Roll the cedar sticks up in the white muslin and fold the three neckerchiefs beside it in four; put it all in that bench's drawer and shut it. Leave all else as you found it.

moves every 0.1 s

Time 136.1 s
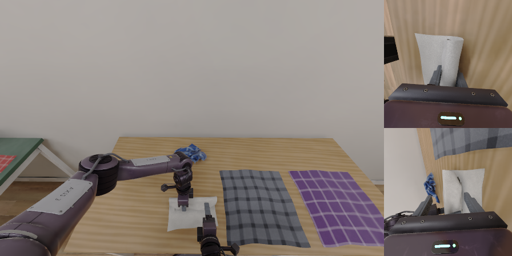C545 R517681297501556583499583444080e583621218 L491699308500597476501524597029e435592297 E500545

R512493500490500500503 L500501501510500500497
R512493502489500500500 L499501500511500500500
R510492502489500500500 L499501501511500500500
R509492503489500500500 L500501501511500500500
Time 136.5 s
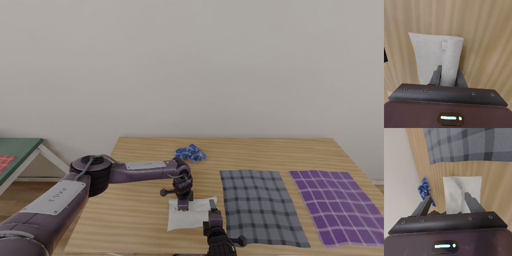C545 R522678298501569573499573431083e590618219 L491700308500600491501509600029e430592296 E500545

R508494503489500500503 L500500501511500500500
R506496504489500500500 L500499501511500500500
R503497505489500500500 L499499501511500500497
R501497505489500500500 L499499501511500500500e495498500
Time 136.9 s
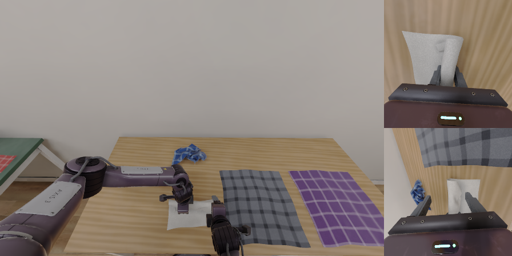C545 R525676300500580560499560420086e592617221 L491700309500600508501492600028e426593295 E500545

R500498504490500500500 L499499501510500500500
R500499502494500500500 L500499501506500500500e492510490
R500499500 Le487522480
L499500498e488525476
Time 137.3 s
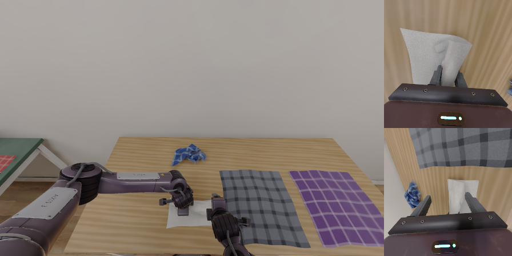C545 R525676301500586552499552414086e592618222 L491700310500598517500483598028e423597291 E500545

Le490524475
Le492523474
Le494523473
Le496521473
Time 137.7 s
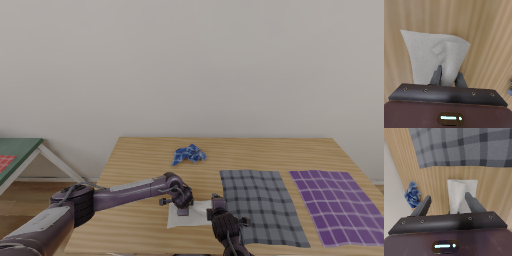C545 R525676301500586552499552414086e592618223 L491700310500598517501483598028e419607280 E500545

Le498520472
Le500519472
Le502517471
Le503515472
